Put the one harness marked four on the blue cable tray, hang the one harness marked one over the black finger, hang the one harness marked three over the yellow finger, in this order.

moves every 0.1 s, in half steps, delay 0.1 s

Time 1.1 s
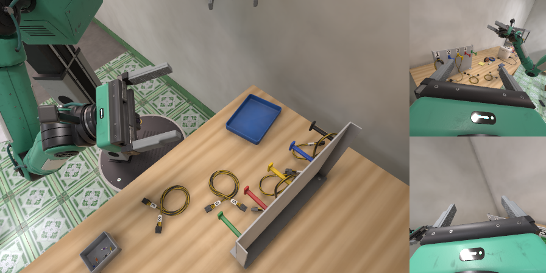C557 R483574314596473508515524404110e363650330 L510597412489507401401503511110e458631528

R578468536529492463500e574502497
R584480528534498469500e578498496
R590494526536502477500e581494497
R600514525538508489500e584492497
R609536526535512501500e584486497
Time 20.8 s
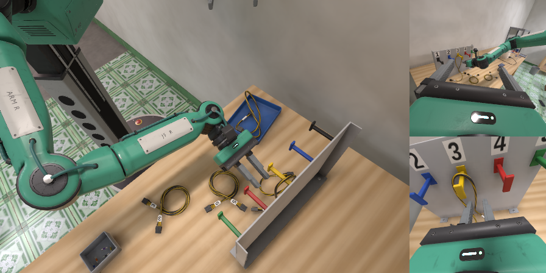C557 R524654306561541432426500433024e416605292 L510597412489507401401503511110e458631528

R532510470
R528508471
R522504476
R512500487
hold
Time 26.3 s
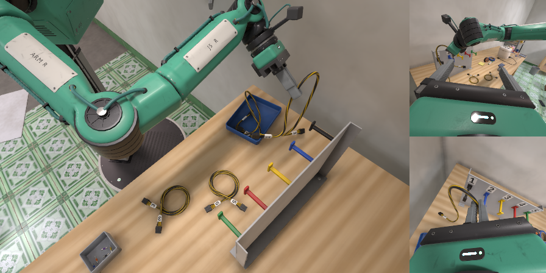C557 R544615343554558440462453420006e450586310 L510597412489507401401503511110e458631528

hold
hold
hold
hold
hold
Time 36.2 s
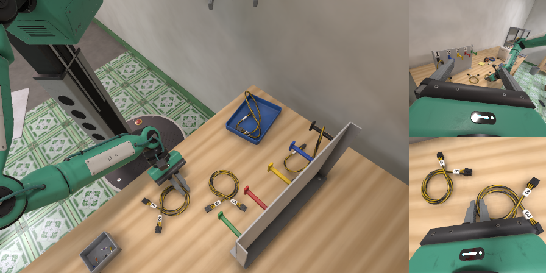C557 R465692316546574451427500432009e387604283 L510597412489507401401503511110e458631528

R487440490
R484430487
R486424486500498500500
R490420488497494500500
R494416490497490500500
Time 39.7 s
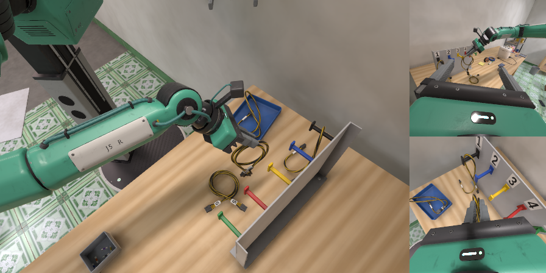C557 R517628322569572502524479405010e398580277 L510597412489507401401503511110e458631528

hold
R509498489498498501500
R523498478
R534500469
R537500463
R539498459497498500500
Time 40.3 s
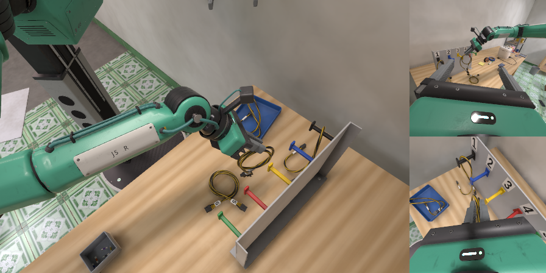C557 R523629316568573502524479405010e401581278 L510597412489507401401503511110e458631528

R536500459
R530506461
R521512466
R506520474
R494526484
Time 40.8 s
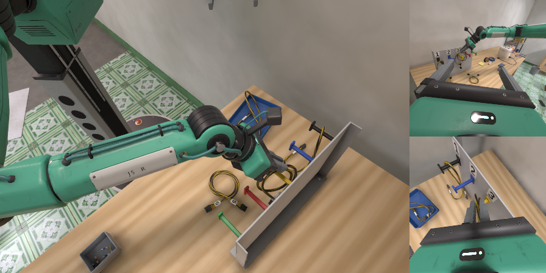C557 R532630306568573502525479405010e405581279 L510597412489507401401503511110e458631528

R490526488
R488522489e499496498
R492514494
hold
hold
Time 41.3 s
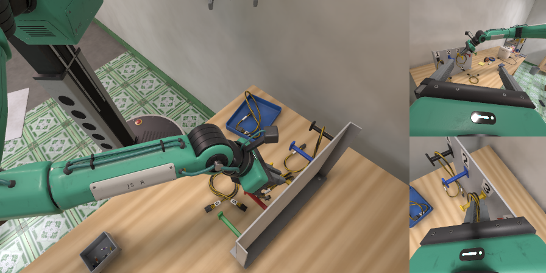C557 R530637302569573502525479406010e403581279 L510597412489507401401503511110e458631528

hold
hold
hold
hold
hold
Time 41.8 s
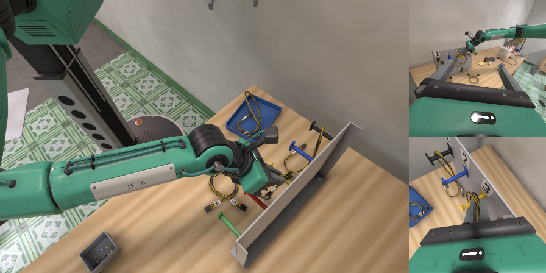C557 R530637302569573502525479406010e403582279 L510597412489507401401503511110e458631528

hold
hold
hold
hold
hold
R497498503500502500512
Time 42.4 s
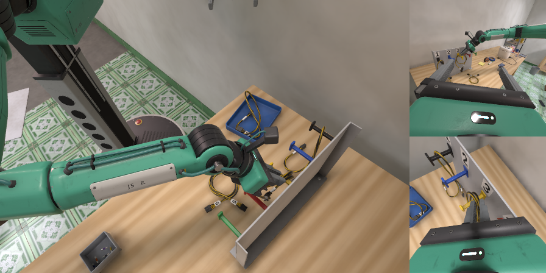C557 R530637302569573502525479406010e403582279 L510597412489507401401503511110e458631528

hold
hold
hold
R494488502
R484474503
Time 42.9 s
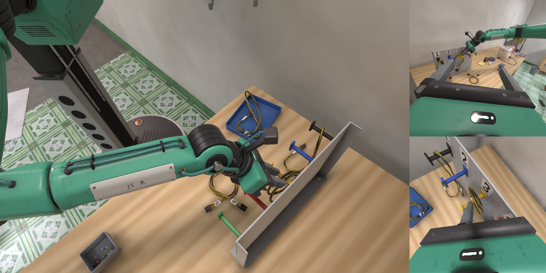C557 R530637302568573501524479405022e403581279 L510597412489507401401503511110e458631528

R473460502
R465448506
R455444512500498500514
R445448528
R439454539500500500526
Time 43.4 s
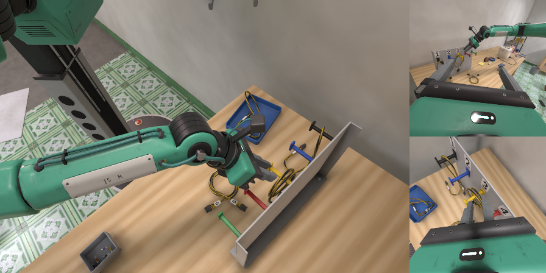C557 R521626304569573501525479405035e393575275 L510597412489507401401503511110e458631528

R435458547
R440466546500500500508
R451474539
R470482526
R486492512
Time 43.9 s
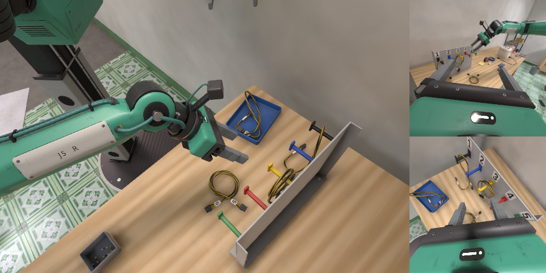C557 R506617314569573501524479405060e384570273 L510597412489507401401503511110e458631528

hold
R498498504
hold
hold
hold
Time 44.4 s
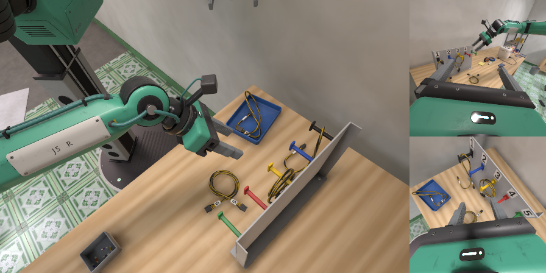C557 R505616315569573501524479405060e384570273 L510597412489507401401503511110e458631528

R498496504
hold
hold
hold
hold
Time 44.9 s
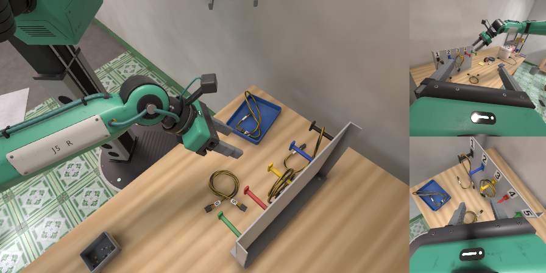C557 R505616315569573501524479405060e384570273 L510597412489507401401503511110e458631528

done
